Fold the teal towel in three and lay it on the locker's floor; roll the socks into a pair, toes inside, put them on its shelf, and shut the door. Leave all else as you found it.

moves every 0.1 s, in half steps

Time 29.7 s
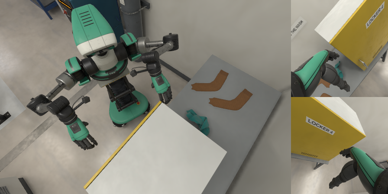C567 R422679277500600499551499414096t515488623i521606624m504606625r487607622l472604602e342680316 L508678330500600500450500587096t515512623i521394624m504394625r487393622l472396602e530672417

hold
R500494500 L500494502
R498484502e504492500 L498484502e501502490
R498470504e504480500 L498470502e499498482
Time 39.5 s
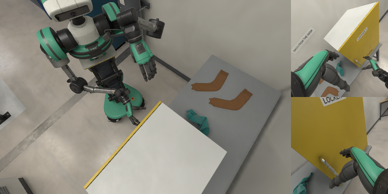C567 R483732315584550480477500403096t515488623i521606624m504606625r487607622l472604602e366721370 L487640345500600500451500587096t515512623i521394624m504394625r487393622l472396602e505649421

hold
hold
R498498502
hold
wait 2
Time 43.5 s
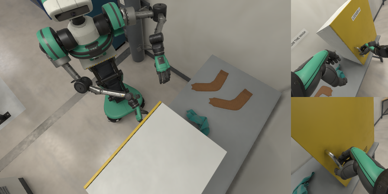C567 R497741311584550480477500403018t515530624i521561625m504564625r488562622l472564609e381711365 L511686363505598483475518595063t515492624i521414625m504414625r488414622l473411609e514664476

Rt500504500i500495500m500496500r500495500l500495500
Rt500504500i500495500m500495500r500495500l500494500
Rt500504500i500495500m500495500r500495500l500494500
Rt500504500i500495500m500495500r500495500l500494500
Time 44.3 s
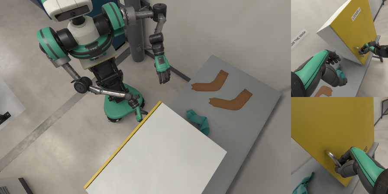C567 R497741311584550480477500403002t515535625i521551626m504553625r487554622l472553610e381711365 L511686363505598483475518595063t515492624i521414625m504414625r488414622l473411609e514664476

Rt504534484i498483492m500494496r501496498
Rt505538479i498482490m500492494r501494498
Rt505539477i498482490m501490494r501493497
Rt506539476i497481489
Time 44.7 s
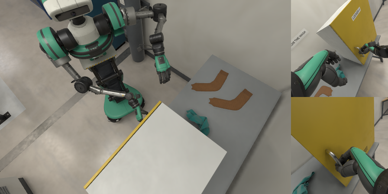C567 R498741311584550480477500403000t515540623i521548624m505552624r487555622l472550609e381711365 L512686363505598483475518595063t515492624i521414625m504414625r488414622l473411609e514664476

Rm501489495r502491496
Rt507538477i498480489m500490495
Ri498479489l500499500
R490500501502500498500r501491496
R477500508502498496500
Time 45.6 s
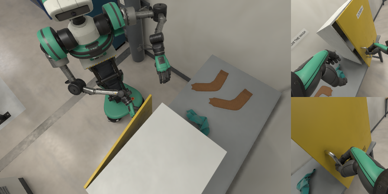C567 R484741320588545484482500402000t515540623i521548624m506550623r487555621l472549609e366718365 L512686363505598483475518595063t515492624i521414625m504414625r488414622l473411609e514664476

R393502537501492486500
R392502533501492488500m499493496
R390502527501490488500m500494497r501492496
R387502521499490488500i498478488e372492508
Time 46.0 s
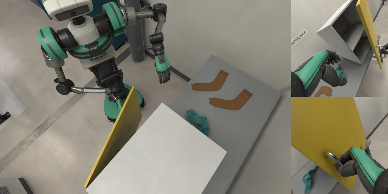C567 R463741328592538489488500401000t514541623i521548624m504548623r488555621l472549609e341722367 L512686363505598483475518595063t515492624i521414625m504414625r488414622l473411609e514664476

R387502517499490488500m501493496e375482512
R387502511501490488500r500494497e381484538
R386502505501490486500t508539477i498478488e387486565
R386502501501488486500l502498499e394484581
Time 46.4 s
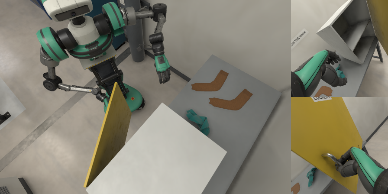C567 R441740332595531495495500400000t514540623i521548625m505547622r488554621l471549609e317719374 L511686363505598483475518595063t515492624i521414625m504414625r488414622l473411609e514664476

R387502495501484486500e405480588
R387504491501482486500e421480597
R388504485503480484500t508540476r501495498e440482599
R388504481505480482500
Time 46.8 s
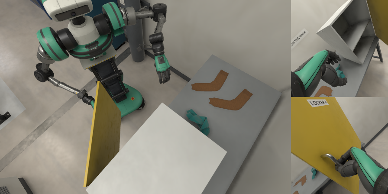C567 R418741331596526508508499400000t515539624i521548625m506547622r488554621l472548609e300714390 L511686363505598483475518595063t515492624i521414625m504414625r488414622l473411609e514664476

R388502475505480482500
R389502469507480483500
R393502464507480485500
R394502458507480489500l503498499
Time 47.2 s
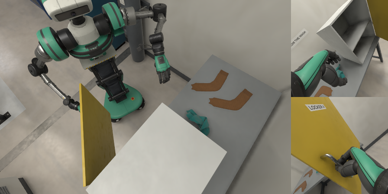C567 R396741326595521521522499402000t515539624i521548625m505546622r488553620l470551610e291707397 L511686363505598483475518595063t515492624i521414625m504414625r488414622l473411609e514664476

R396502454505480494500r500497499l505495498
R398502448506482496500e486476473
R401502444504486498500l506495498e494484470
R405502439504490500500t507540476e497486468
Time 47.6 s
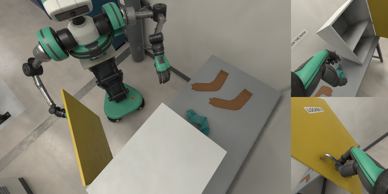C567 R376741317592521532533499406000t515540623i521548625m505546622r488553621l471551610e287701392 L511686363505598483475518595063t515492624i521414625m504414625r488414622l473411609e514664476

R409502435504498500500
R410502431504504500500
R414502427502508500500l505495497
R420502424502510500500t507539477l505494497
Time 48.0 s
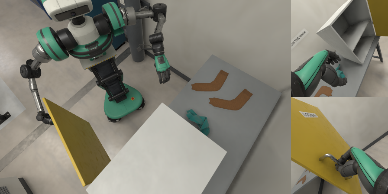C567 R358741303593522530531499405000t515541623i521548625m505546622r488552621l472552610e288699386 L511686363505598483475518595063t515492624i521414625m504414625r488414622l473411609e514664476

R423502422502510502500l505494497
R427502418502512502500l505495497
R429502413502512502500l505494497
R435502411502512502500r500498500l505494497
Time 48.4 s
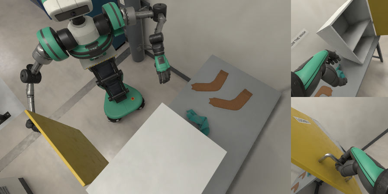C567 R344741286594524523524499403000t515542623i521549625m505546622r488552621l472554610e291699376 L512686363505598483475518595063t515492624i521414625m504414625r488414622l473411609e514664476

R439502413502510502500t507537478l504494497
R445502416502510502500i497476487
R454502427502510504500r500497499l504494497
R466502447502508504500
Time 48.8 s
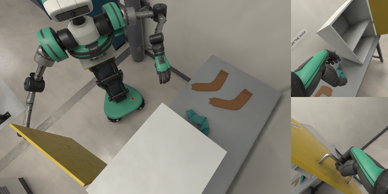C567 R335741270595525517518499402000t515543623i522550625m505547622r488552621l473555609e303699360 L512687363505598483475517595063t515492624i521414625m504414625r488414622l473411609e514664476

R477500468t506536479r500496499
Rl502495498
Ri496475486
Rt507535479r501495498
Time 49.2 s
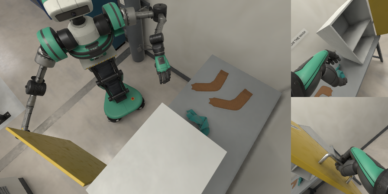C567 R334741267595525517518500402000t515543623i522549625m505547622r487552622l473555609e310696352 L512687363505598483475517595063t515492624i521414625m504414625r488414622l473411609e514664476

Ri496474486
R498500500500500500500i496475486l503494498
hold
hold
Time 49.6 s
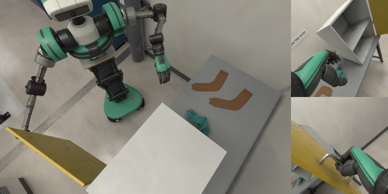C567 R334741267595525517518499402000t515543623i522549625m505547622r487551622l473555609e311696352 L512686363505598483475517595063t515492624i521414625m504414625r488414622l473411609e514664476

hold
R498500500500500500500
Rl502494498
hold
Rt506534479m499495497
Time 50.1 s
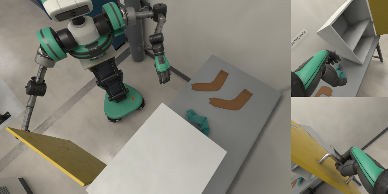C567 R334741267595526517518498402000t515543623i522549625m505547622r487551622l472554609e311696351 L511686363505598483475517595063t515492624i521414625m504414625r488414622l473411609e514664476

R500500500500500500500i497476486
Rt506533479i497477487
Rm500496498l503494498
R498500500t507531479i498478487
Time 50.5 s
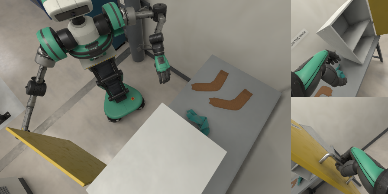C567 R334741267595526517518497402000t514543622i521549625m503546621r488550622l472554609e311696351 L511686363505598483475518595063t515492624i521414625m504414625r488414622l473411609e514664476

Rt505526483i499482490m501497498l503495498
Rt501509494i501495498m500499500r500499499l501498499
Rt498496499i503505502m499502501r500501500l500501500
Rt498495499i503506502m499503501r500502500
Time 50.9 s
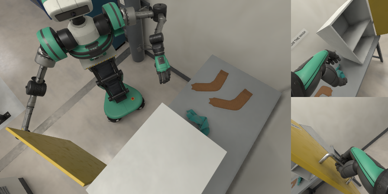C567 R334741266595526517518498402000t514541621i522550625m503546622r487550621l472554609e311696351 L512686363505598483475517595063t515492624i521414625m504414625r488414622l473411609e514664476

Rt498495500i501506502m499504501r500502500l500502500
Rt498496500i500504500m499504500r500503500l500502500
Rt500495501i499504500m499506501r500505500l500505500
Rt501495502i499507499m499510502r500507500l500507500
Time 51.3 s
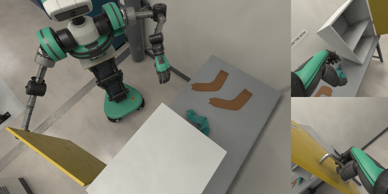C567 R334741267595526517518498402003t512536621i523556626m502551622r487555622l472557609e311696351 L511686363505598483475518595063t515492624i521414625m504414625r488414622l473411609e514664476

Rm499509503l500506500
Rt501493502i499509499m500512502r500508500l500508500
Rt501494502i499506500m501509502l500506500
Rr501505500
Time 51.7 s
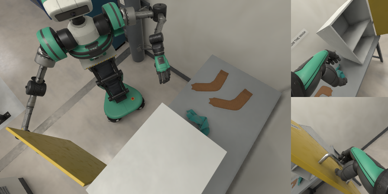C567 R334741267595526517518498402022t514528623i522566625m502565625r487564622l472567609e311696351 L511686363505598483475518595063t515492624i521414625m504414625r488414622l473411609e514664476

Rt501498501i500502500m501503500r501503500l500502500
Rt501495500i500505500m501506500r500506500l500506500
Rm501505500
hold
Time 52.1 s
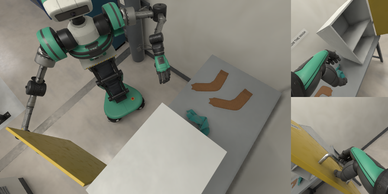C567 R334741267595526517518498402030t514524624i521569626m503570626r488569622l472571609e311696351 L511686363505598483475518595063t515492624i521414625m504414625r488414622l473411609e514664476

Rr500502500
R494500502502502500500t500499501i500501500m501501500r500502500l500502500
R486502505504504500500
R473500508504506500500l500501500
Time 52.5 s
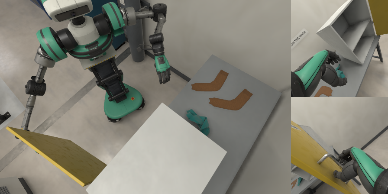C567 R333742267595525516517499402035t514522624i521572626m504572626r487573622l472575609e310697353 L511686363505598483475517595063t515492624i521414625m504414625r488414622l473411609e514664476

R461498511502508500500
R449498518500512502500
R440500523500514500500i500501500
R432498526500516500500t501499500r500501500l500501500
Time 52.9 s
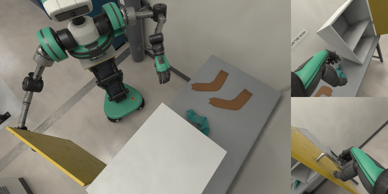C567 R323742270596526509509501400036t514521625i521572626m504573626r487573622l472575609e302697360 L511686363505598483475517595063t515492624i521414625m504414625r488414622l473411609e514664476

R430498528500516500500l500501500
R435500537500518498500t500497500i500502500m500502500r500502500l500502500
R440500549500520494500t500500499i499500500m500500499r500499500l500499500
R457502562501522492500t500496500i500504500m500504500r500503500l500503500e446500599
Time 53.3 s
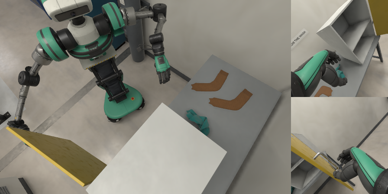C567 R309742277597525497496500400039t515520625i521574626m504574626r487574622l473576609e292695372 L511686363505598483475517595063t515492624i521414625m504414625r488414622l473411609e514664476

R472500572499522490500t500497500i500503500l500503500e453504612
R492500579499520490500t500496500i500504500m500504500r500504500l500504500e465506619
R524500578499516492500t500497500i500503500m500503500r500503500l500503500
R558498574500510494500t500497500i500503500m500503500r500503500l500503500
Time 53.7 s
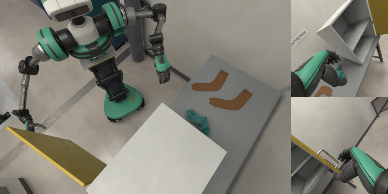C567 R306741289597520484483501401046t515516624i521577626m504577625r487578622l473580609e284696395 L511686363505598483475517595063t515492624i521414625m504414625r488414622l473411609e514664476

R582500568r500503500
R595500561t500498500
R601500554500498500500l500501500
R604498544502500504500
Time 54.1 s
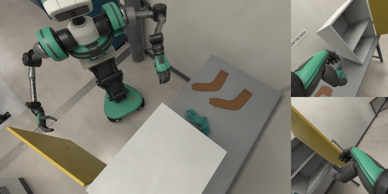C567 R326741303596518481480501402051t515514624i521580626m504580626r487581622l473582609e284696411 L511686363505598483475517595063t515492624i521414625m504414625r488414622l473411609e514664476

R609498531503502508500
R612498521503502510500
R614500515503502512500
R597498510503502510500
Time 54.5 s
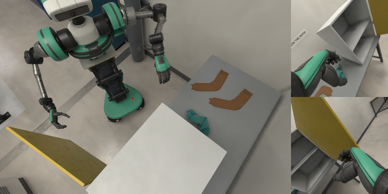C567 R348741308595525479478501402051t515513624i521580626m504580626r487581622l473583609e285697415 L511686363505598483475518595063t515492624i521414625m504414625r488414622l473411609e514664476

R557498505500502506500
hold
hold
hold
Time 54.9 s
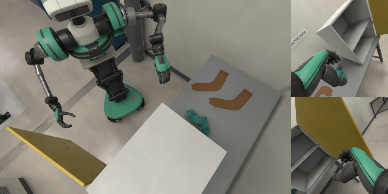C567 R355741309594527478477501403051t515513624i521580626m504580626r487581622l473583609e285698415 L511686363505598483475517595063t515492624i521414625m504414625r488414622l473411609e514664476

hold
hold
R502500500
hold
hold
